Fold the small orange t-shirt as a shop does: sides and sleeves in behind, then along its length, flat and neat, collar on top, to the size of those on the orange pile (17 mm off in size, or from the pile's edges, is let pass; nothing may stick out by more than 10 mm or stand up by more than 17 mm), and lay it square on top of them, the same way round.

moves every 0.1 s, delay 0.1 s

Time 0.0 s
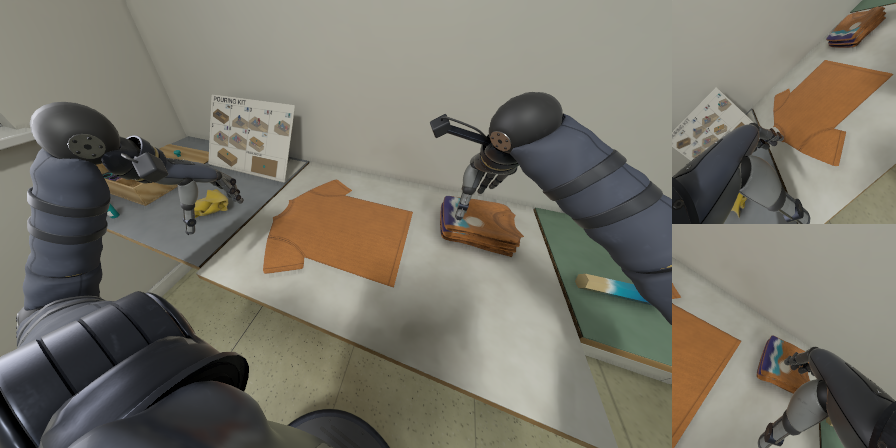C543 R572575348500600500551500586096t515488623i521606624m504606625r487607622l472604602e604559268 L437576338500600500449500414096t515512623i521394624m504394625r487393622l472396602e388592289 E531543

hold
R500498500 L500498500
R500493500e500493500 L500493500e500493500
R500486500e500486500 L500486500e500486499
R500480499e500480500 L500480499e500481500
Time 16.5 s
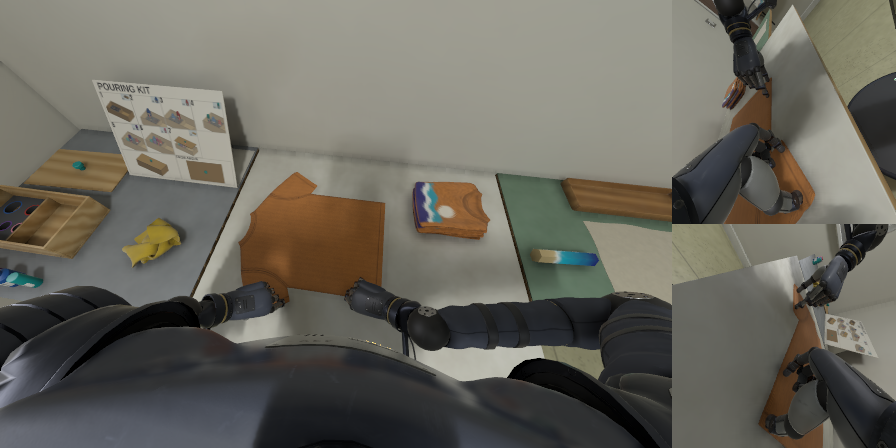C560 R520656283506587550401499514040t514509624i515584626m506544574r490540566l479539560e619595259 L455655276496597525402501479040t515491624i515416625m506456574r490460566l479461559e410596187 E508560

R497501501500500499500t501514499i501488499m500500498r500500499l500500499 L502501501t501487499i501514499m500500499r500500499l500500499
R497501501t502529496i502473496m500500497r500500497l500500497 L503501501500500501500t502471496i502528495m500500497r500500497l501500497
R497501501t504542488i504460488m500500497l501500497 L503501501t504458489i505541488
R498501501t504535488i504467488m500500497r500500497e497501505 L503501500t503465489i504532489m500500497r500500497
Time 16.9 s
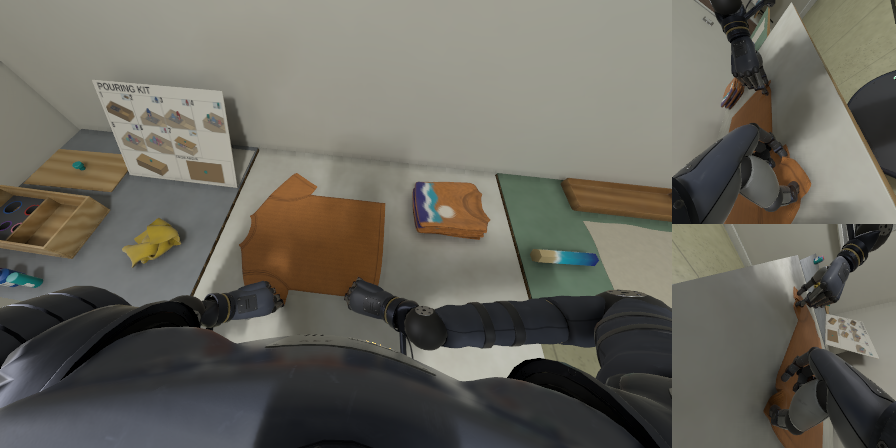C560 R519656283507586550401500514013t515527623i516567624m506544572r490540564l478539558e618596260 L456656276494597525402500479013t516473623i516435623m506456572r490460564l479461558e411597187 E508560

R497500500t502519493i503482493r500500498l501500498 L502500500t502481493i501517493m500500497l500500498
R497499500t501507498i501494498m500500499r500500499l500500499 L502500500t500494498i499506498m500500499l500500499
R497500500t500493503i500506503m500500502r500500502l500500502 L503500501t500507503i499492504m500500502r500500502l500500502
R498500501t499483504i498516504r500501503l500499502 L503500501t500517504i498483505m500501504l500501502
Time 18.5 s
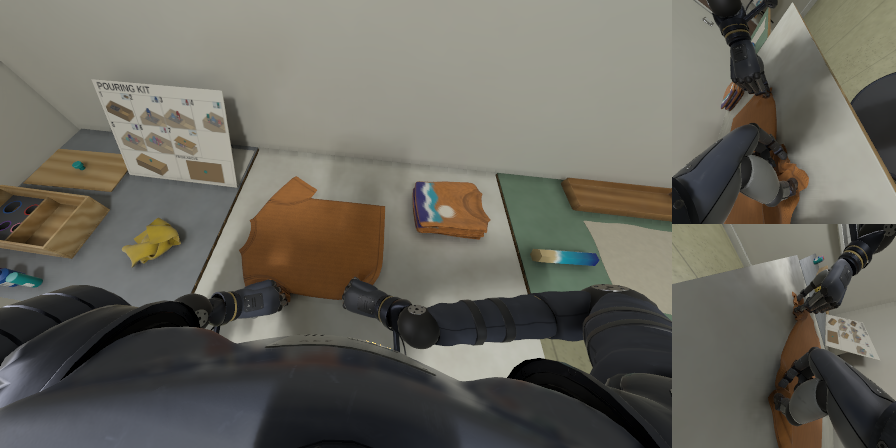C560 R516656283507586550401500514000t515537623i516560624m507544568r491540561l479539555e615597263 L459655277495597526402500479016t515474624i514430626m506457574r490460566l478461559e413600188 E508560

Ri499503501m500500501r500501501l500500501
Rt500498501m500500503r500500502l500499502 Lt501499500i501502500
Ri500502501r500500503l500499502 Li501502500
Rm500500503l500500502 Li501503500
Rr500500502 Li501503499
Rm500500502l501500501 Lt500500499
Rl501500501 Lt500498499i500504499
Rt500497500m499500502r500500501 L499501500t500490498i501511498m500500499r500500499l501500499
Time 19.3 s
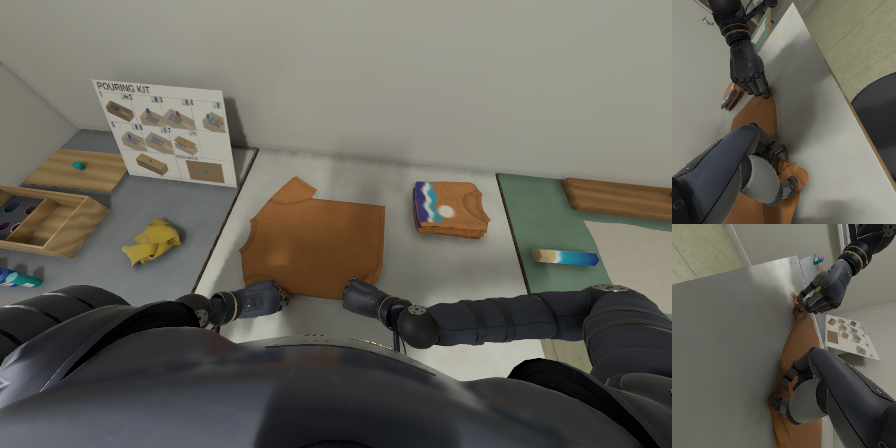C560 R516655283507586550401500514003t515535624i516563625m507543572r490541564l479540557e615597263 L459655277495597526402500479013t515473624i515433625m506457574r490460566l478461559e413600188 E508560

Rt500495501i499502501r500500502l500500502 Lt502479494i503522494m500500497r500500497l501500498
Rt500494501i499503501m500500502 Lt503468487i505531486l501500497
Rt500494501 Lt503476490i504522490m500500497r500500497
Rt501495500i500503500r500499501 Lt501486495i502513495m500500497r500500497l501500497
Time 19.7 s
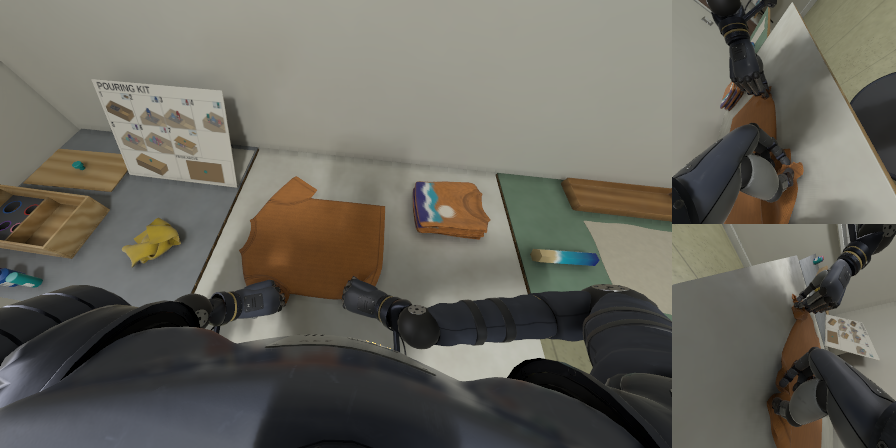C560 R516655283507586550401500514008t514530625i515564625m506543574r490541566l479539559e615597263 L459655276494597525402500479000t516461622i518445623m507457571r490460563l479461557e414600188 E508560

Rt501496500i500503500 Lt500492498i500508498m500500497r500500497
Ri500503500 Lt500495499i500505499m500500497r500500497l500499498
Rt501503500i500499500 Lt500496499i500504499
Rt502514497i502489497m500500498r500500498l500500499 L501500500t500499500i500501500m500500501r500500501l500500501
Rt503527491i504477492m500500497r500500497l500500497 Lt499505501i499496501m500500502r500499504l500501504
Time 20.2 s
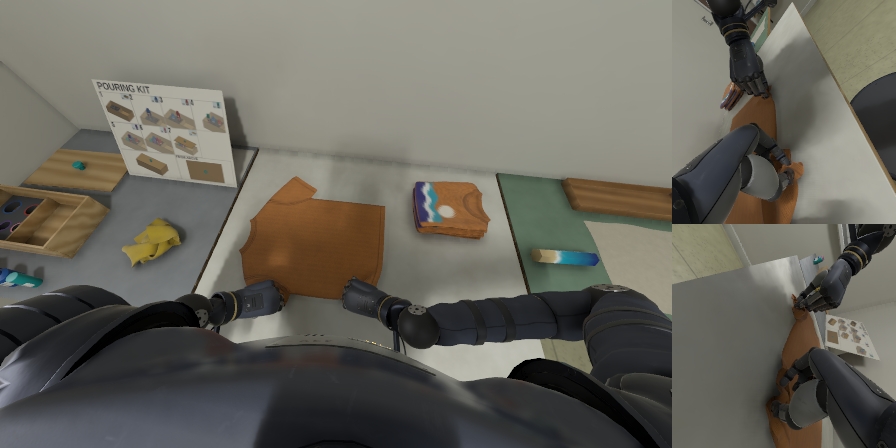C560 R516655284507586550401500514011t514528624i515565625m507543574r490540566l479539559e615597263 L459655276494597525402500479000t516462623i516444624m507457567r490460560l479460554e413600188 E508560

Rt504533486i505470486m500500497l501500497 Lt499507502i499493502r500500504l500501503
Rt503521491i503481492m500500497r500500497 Lt499507501i499493501m500500502
Rt502514495i502488495m500500497r500500497l501501498 Lt500505501i499493501m500500502r500500502l500500502
Rt502517493i502485493m500500497l500500498 Lt500500501i499497501m500500502
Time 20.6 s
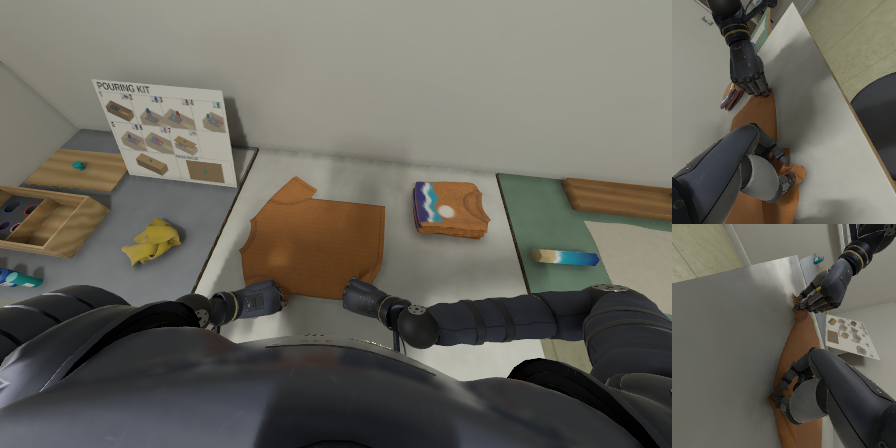C560 R516656284507586550401500514000t516540622i518555623m507543571r490540563l479540557e615597263 L460655276494597525402500479005t515468624i516439625m507456570r491460564l479461557e414600188 E508560

Rt501516494i501485494m500500497r500500497l500500498 L500501501t500496500i500502500m499500504r500500502
Rt501512496i500489496m500500497r500500497l500500498 L501501501t501486496i502513496m500500501r499500499l500499499
Rt500508498i499493498m500500497l500501498 Lt503478492i504521492m500500497r500500497l501500497
Rt501506499i501495499m500500497r500501497l500501498 L500501500t502485495i503515495m500500497l501499497
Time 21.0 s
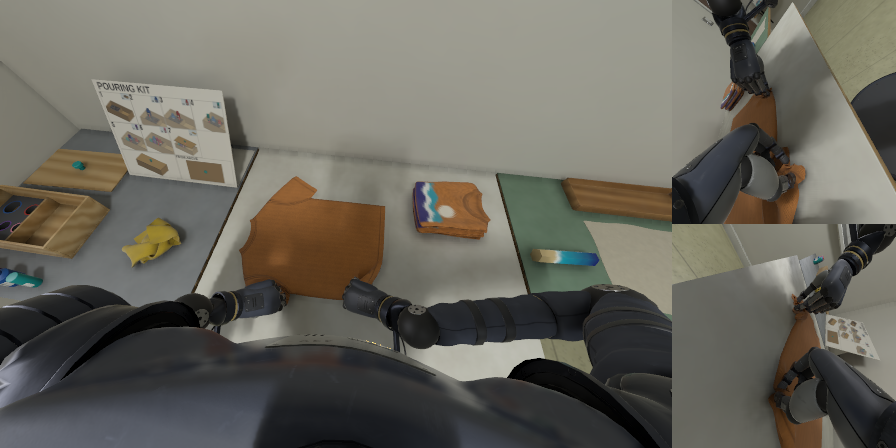C560 R516656283507586550401500514000t515539622i516555623m507544567r490540560l479540554e615597263 L460655277495597525402500479001t515465624i516441625m506457573r490460565l479461559e414600188 E508560

Rt501504499i501496499l500501498 Lt501490497i501510497m500500497r500500497
Rt501509497i501492497m500501498 Lt502480491i503520491m500500497r500500497l500500498
Rt501510497r499502499l500501499 Lt503472486i505527485l500500498
Rt502520492i503482492m500501500r499502500 L501500500t505467482i507531481m500500497r500500497l500500498
Rt505531484i506471484 Lt505467482i507532481m500500497l500499498
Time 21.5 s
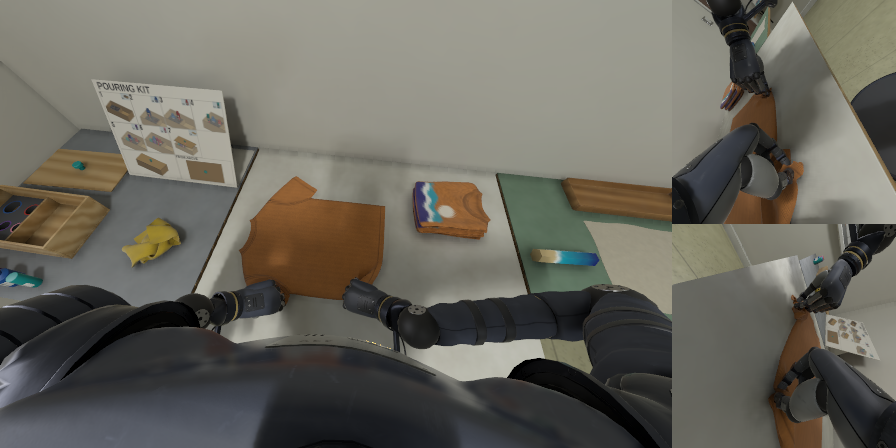C560 R516656283507586550401500514000t515539623i516555624m507544563r490541557l478541551e615597263 L460655277494597525402500479000t516461623i516445624m507456568r490460560l479460555e414600188 E508560

Rt505534481i506468481r500501500 Lt505466482m500500497r500499498l500499498
Rm500500499r500501499 Li507532481m500500497r500499498
Lt505466481i507533480m500499498l500499498
Rt505534481i506468481 Lt505466481r499499499
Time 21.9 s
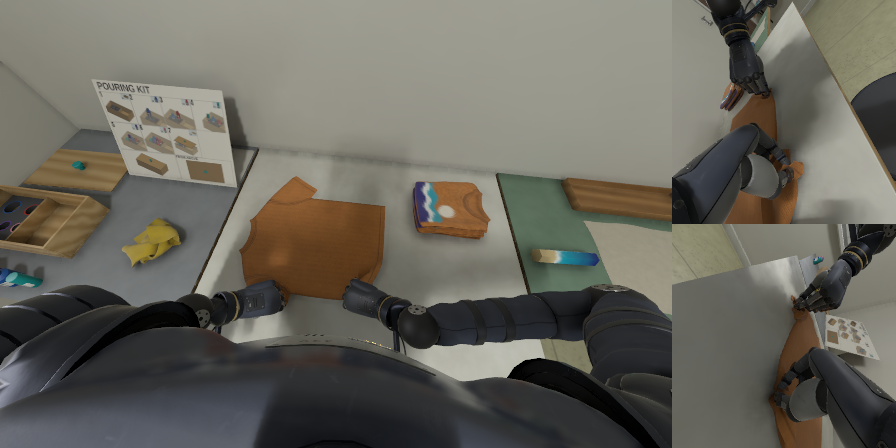C560 R516655283507586550401500514000t515540623i517555624m507545563r490543556l478542551e615597263 L460655277494597525402500479000t515460623i516445624m507456564r491459557l478459552e414600188 E508560

L500501501m500499499l500499499
Ri507467480 Lr499499499
Rt506535480 Lr500498499
hold
hold
hold
hold
hold
R500501501
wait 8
R500500501498500500500 L500499501498500500500
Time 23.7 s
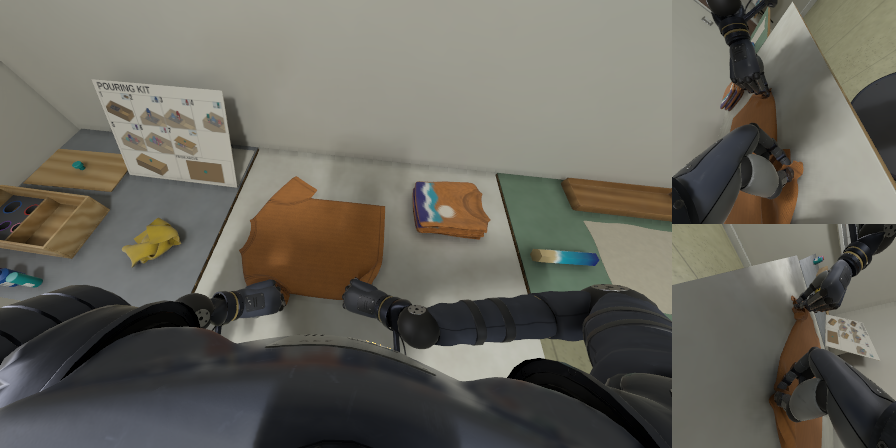C560 R516655283507586550401500514000t515540623i516555624m507545563r490543556l478542551e615597263 L460655277494597525402500479000t515460623i516445624m507455563r490457556l478458551e414600189 E508560

R500499501495500501500 L500497501496500500500
R500497502492500501500 L501494502493500501500
R501495503488500501500t504529486i505472486 L501491503490500502500
R500493504484500502500t503521491i504479491m500501498r500501498l500501499 L501488504487500502500e498522529
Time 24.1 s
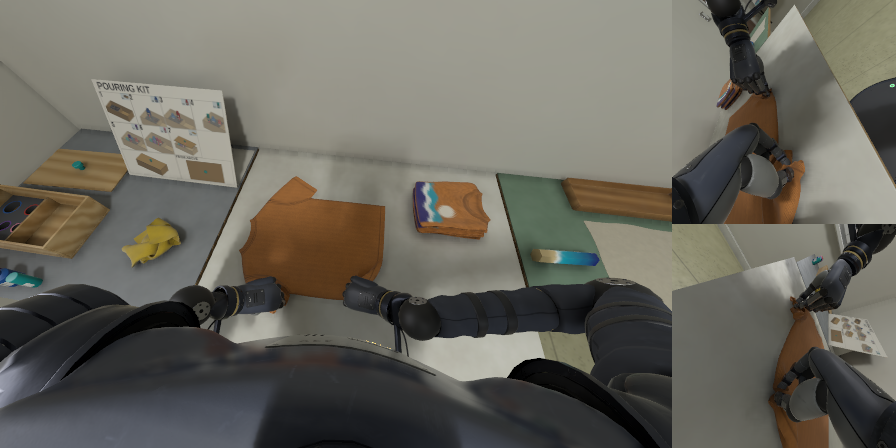C560 R516654284506592539401500513000t515540623i517555624m507545563r490543556l478542551e616594267 L460653277493599515402496480000t516460623i516445624m507455563r490457556l478458551e413605194 E508560

R500492505482500503500t503518493i503483493m500501499 L501486506484500502500e498526537
R501492505481500503500i503482493r500500499 L501486507483500502500e497526544
R501493505481500503500i503482492l501499500 L501487508483500503500
R501493506481500503500t502523490i502479490r500500501 L501487509484500503500
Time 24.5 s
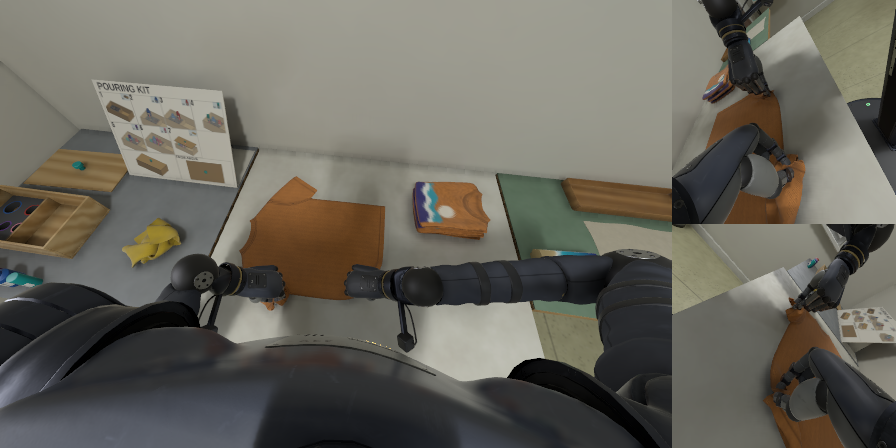C560 R516652284502599515401500513000t516539624i519554625m507546562r490543555l478543550e617586273 L461648278491599494402490481000t516460623i517445624m507455563r490457556l478458551e412613207 E508560

R501493507481500502500t502528488i502475487m500499501 L501487510484500502500e494515550
R501494507482500502500t504531485i504472484l500500501 L502489511484500502500e488509551
R501495507482500503500t503527487i504475487e492470522 L502490512484500502500e488504550
R501495507482501503500t503521492i503481492r500500499 L501490513485500502500e490500547
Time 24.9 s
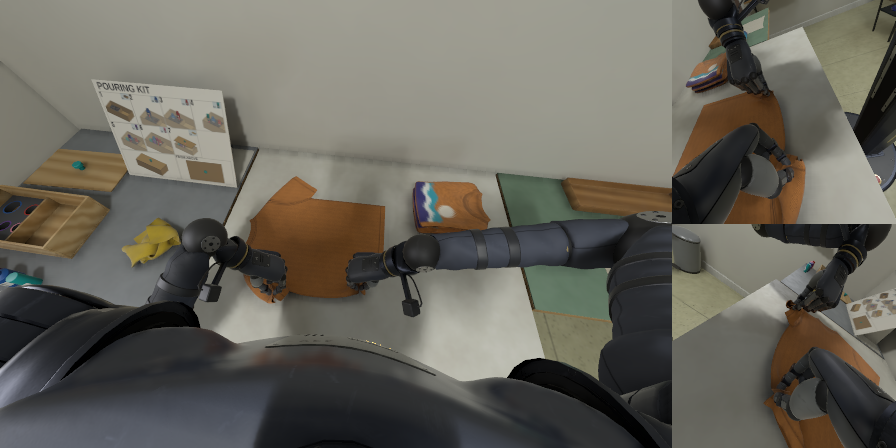C560 R517649286499599488401500513000t515539624i517554625m507545562r490543556l478542551e615573283 L461642282487595471403482485000t516460623i517445624m507455563r490457556l478458551e409620229 E508560

R501495508483501502500t503520492i503482492 L502490514486500502500e492497544
R501496508483500502500t503518493i503483493 L502492514486500502500t505465481e493495541
R501496508483500503500 L502493514486500502500i507533480e495494538
R501496508484500503500t501518493 L503493515487499502500e496493536
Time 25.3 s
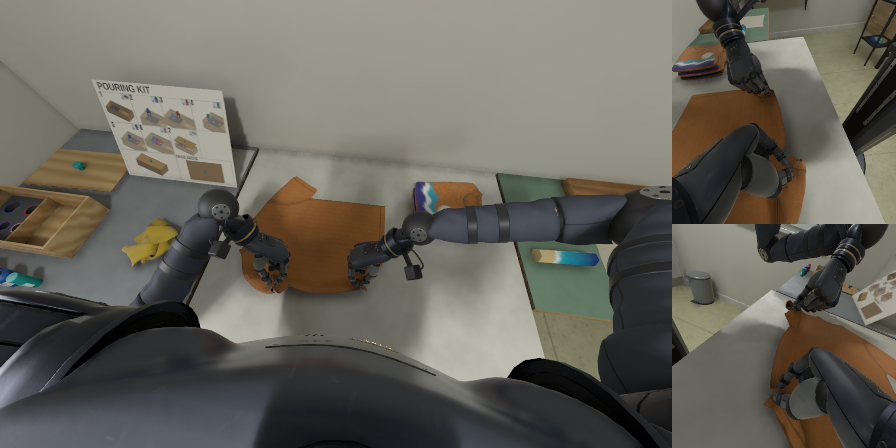C560 R517647289495593463401501514000t516540624i519554625m507545563r490543555l478542551e612567289 L462638287484585451404476490000t515460623i517445624m507455563r490457556l478458551e405619248 E508560

R501497508485500502500 L503494516488499502500i507534480e497492533
R501498507487500502500 L502496514489500501500e500493527
R501498506490500502500 L501497511491500501500t505464480e501495520
R501499504494500501500 L501498507495500501500i507534479e499495514
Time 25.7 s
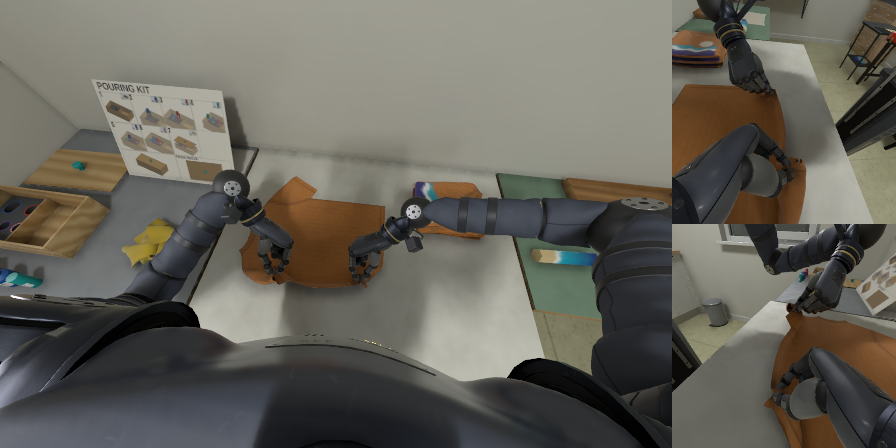C560 R517645292492583445401500514000t515539624i518555625m507545563r490543555l478542551e610572288 L463635293482575436404472494000t515461624i517446624m507455563r490457556l478458551e403616263 E508560

R500500502496500500500 L501499505497500500500t505463479e497495509
R500500500498500500500
hold
hold
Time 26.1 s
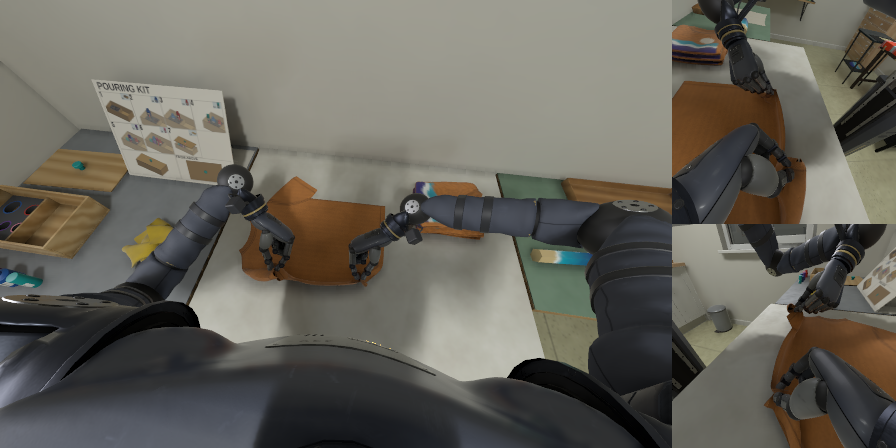C560 R517645293492580440401500514000t515539624i518555625m507545563r490543555l478542551e609574288 L463635295482572433404471495000t515461624i517446624m507455563r490457556l478458551e403614267 E508560

hold
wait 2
R500499501498500500500 L500499502499500501500e499497505
R501499503496500501500 L501498506497500501500e498495511
R501500506493500501500 L502498511493500501500e500493518
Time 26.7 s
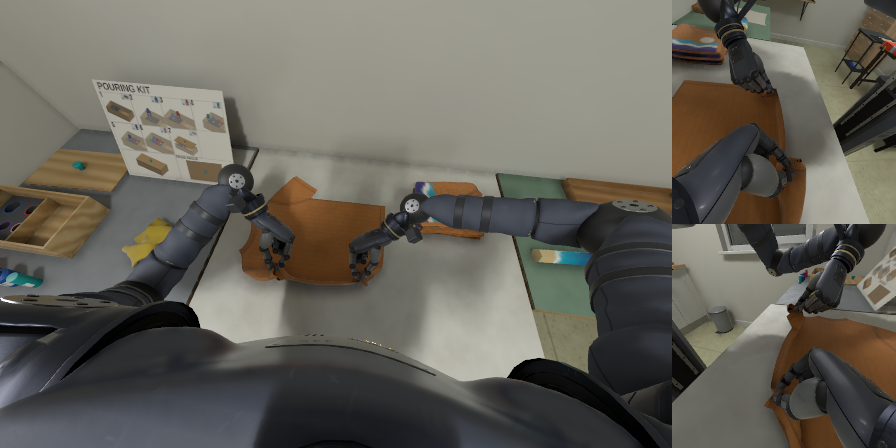C560 R518645293492579439401500514000t515539624i518555625m507545563r490543555l478542551e609574289 L463634296481571432405470496000t515461624i517446624m507455563r490457556l478458551e403614268 E508560

R501500509489500502500 L503498516490500501500e503491524
R501500512487500502500 L503500521489500501500e506490528
R502500513486500502500 L503501525488500502500e509489530
R502501513487500502500 L504502525489500502500e512489529
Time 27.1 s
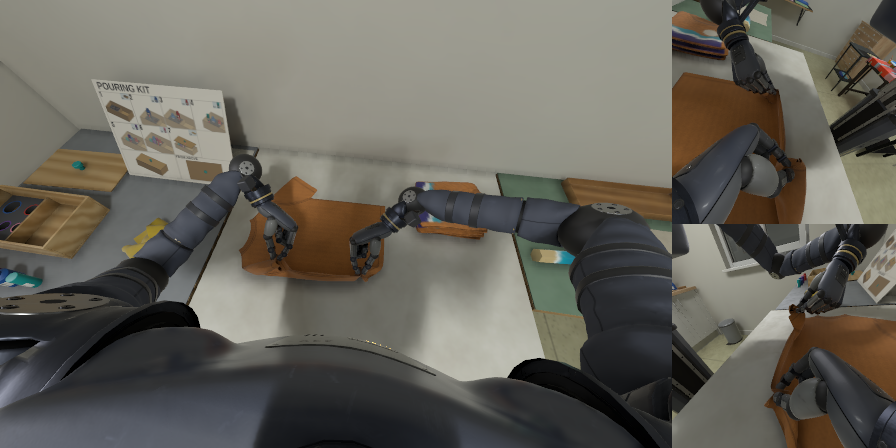C560 R518644297490567427401500514000t515539624i518555625m507545563r490543555l478542551e605578290 L464633303480559422405469500000t515461624i517446624m507455563r490457556l478458551e404610278 E508560

R502502513489500502500 L504504525491500501500e513489527
R502503512491500501500 L503506523493500501500e512489525
R502503511492500501500 L503507522494499501500e512489523
R501503511495500501500 L503508521496499501500e512489522
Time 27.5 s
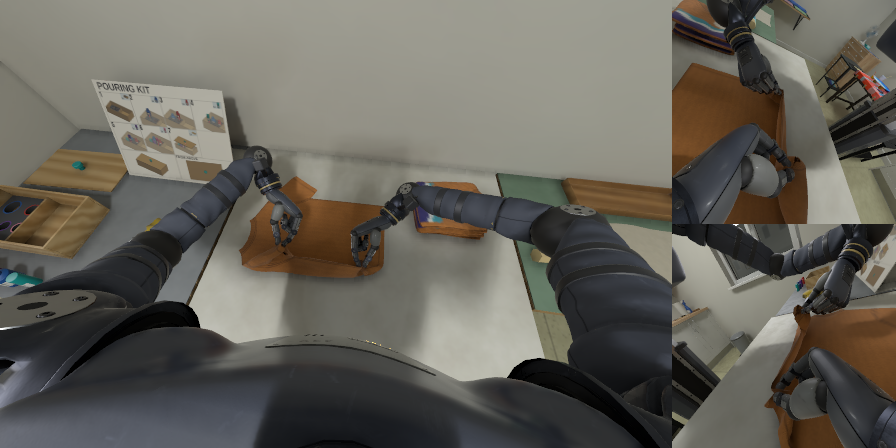C560 R519645302488554417401500514000t515539624i518555625m507545563r490543555l478542551e598583292 L465635313479547414406467505000t515461624i517446624m507455563r490457556l478458551e409605290 E508560

R501504510497500500500 L503509520497500500500e512488520
R502504509e491509500 L503511518e512489518
R501505508499500500500e492510499 L503512517e512490516
R501506506e492506501 L502513514e511491514
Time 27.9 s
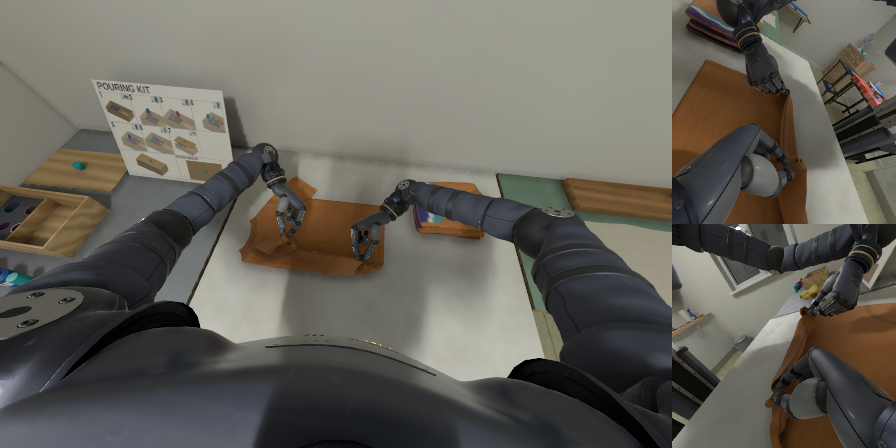C560 R519646307488550414401500514000t515539624i518555625m507545563r490543555l478542551e593586293 L467640322479543412406467506000t515461624i517446624m507455563r490457556l478458551e415600299 E508560

R501505505e493503502 L502513512e511491513
R501505505e494503501 L501514510e511492511
R500505504 L501514508501500501500
R500505502 L501512505
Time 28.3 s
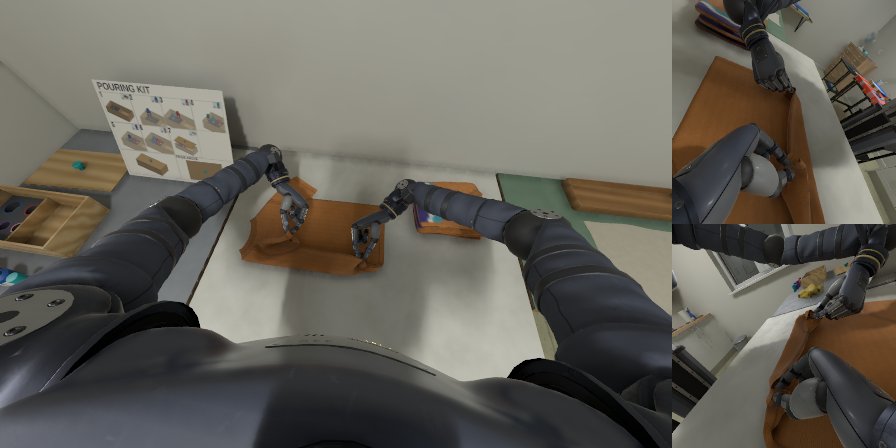C560 R520649309488550414401500514000t515539624i518555625m507545563r490543555l478542551e590588294 L467646327479543412406467506000t515461624i517446624m507455563r490457556l478458551e420596305 E508560

R501504501 L501510502
R501503500 L500507501
L500504500
L500502500
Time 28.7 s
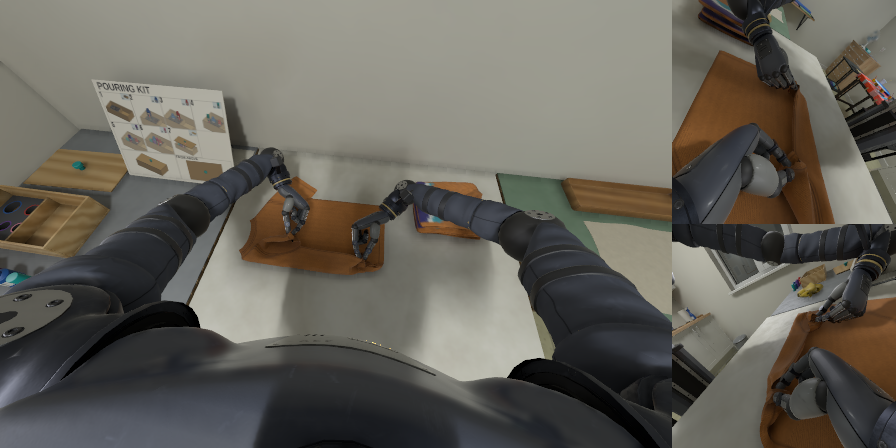C560 R520650309488550414401500514000t515539624i518555625m507545563r490543555l478542551e589589294 L467650328479544413406466506000t515461624i517446624m507455563r490457556l478458551e424597307 E508560

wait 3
R500500500
hold
hold
R500500500 L500500502499500500500
R501500501 L501500504498500500500
